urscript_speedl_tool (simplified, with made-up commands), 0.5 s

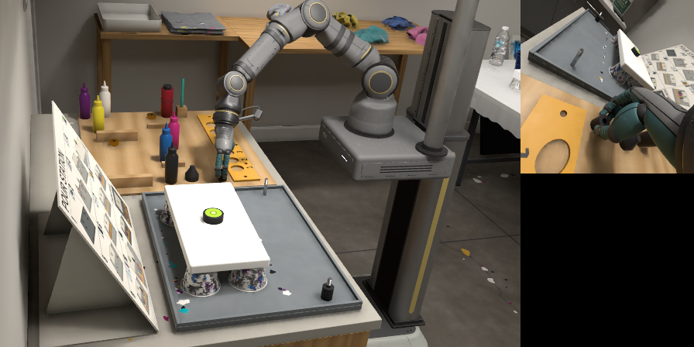R -21 709 1394, 0 100 0, -13 0 -99, 16, tips 13 24 104, 18 53 105, 4 53 105. Base. Camera 741, 5 45 89, 100 -10 0

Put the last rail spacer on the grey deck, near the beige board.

speedl(in_tool([0.016, 0.017, -0.065, 0.00, 0.00, 0.14]), a=5)
rq_move(255)
set_thumb([0.001, 0.010, -0.003])
set_index([-0.001, -0.009, -0.003])
set_middle([0.000, -0.006, -0.002])
set_base([0.000, 0.000, 0.000])
